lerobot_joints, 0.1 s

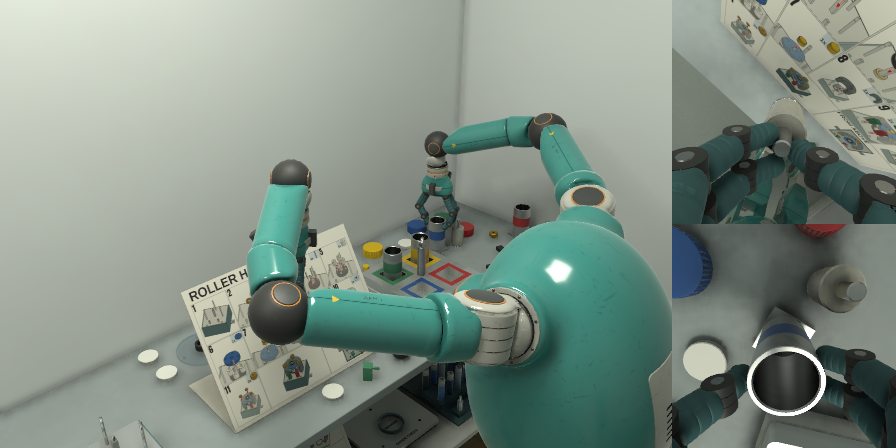R joints 101 78 -104 75 -69 74 3, 519 -450 89, -2 0 -100, -99 -16 2, 40, tips 0 -29 145, 12 29 146, -12 28 146. L joints 99 76 -58 108 -72 105 -1, 421 249 267, 1 1 -100, 52 -85 0, 3, tips 0 11 145, 12 -11 147, -12 -6 145. Torso joints 470. Base. Camera -336 1043 979, 56 -69 -46, -78 -62 -4
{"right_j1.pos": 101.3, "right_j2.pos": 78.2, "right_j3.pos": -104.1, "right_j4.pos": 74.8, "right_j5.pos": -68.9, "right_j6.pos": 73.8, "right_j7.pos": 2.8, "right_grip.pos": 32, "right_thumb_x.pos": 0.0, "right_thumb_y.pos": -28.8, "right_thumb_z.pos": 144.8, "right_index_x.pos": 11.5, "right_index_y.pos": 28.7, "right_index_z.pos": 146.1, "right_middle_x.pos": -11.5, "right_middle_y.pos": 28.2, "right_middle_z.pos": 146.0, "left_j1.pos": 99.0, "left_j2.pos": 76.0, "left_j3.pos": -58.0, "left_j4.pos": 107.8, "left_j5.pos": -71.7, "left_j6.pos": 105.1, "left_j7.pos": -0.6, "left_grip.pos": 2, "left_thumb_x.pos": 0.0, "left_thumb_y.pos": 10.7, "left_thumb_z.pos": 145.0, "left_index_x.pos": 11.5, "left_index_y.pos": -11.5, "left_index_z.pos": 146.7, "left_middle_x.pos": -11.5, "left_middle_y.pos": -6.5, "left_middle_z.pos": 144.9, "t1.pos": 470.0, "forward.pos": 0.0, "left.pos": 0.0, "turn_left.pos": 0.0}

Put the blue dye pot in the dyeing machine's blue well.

{"right_j1.pos": 102.9, "right_j2.pos": 79.2, "right_j3.pos": -103.5, "right_j4.pos": 75.4, "right_j5.pos": -69.0, "right_j6.pos": 75.8, "right_j7.pos": 3.1, "right_grip.pos": 20, "right_thumb_x.pos": 0.0, "right_thumb_y.pos": -10.7, "right_thumb_z.pos": 139.7, "right_index_x.pos": 11.5, "right_index_y.pos": 13.2, "right_index_z.pos": 142.6, "right_middle_x.pos": -11.5, "right_middle_y.pos": 13.7, "right_middle_z.pos": 142.5, "left_j1.pos": 99.0, "left_j2.pos": 76.2, "left_j3.pos": -57.9, "left_j4.pos": 108.0, "left_j5.pos": -71.6, "left_j6.pos": 105.1, "left_j7.pos": -0.5, "left_grip.pos": 0, "left_thumb_x.pos": 0.0, "left_thumb_y.pos": 7.0, "left_thumb_z.pos": 143.2, "left_index_x.pos": 11.5, "left_index_y.pos": -4.8, "left_index_z.pos": 144.0, "left_middle_x.pos": -11.5, "left_middle_y.pos": -7.2, "left_middle_z.pos": 144.5, "t1.pos": 470.1, "forward.pos": 0.1, "left.pos": 0.0, "turn_left.pos": 0.0}
